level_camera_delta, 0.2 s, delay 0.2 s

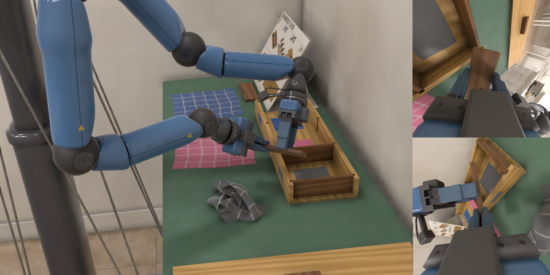R 106 682 1197, 69 58 44, -29 77 -57, 9. L 166 689 1194, -28 77 -58, -34 -64 -69, 53. Base. Camera 825, -3 47 88, 100 7 0

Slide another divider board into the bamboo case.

R500500500500500500491 L500500500500500500521 B500500500
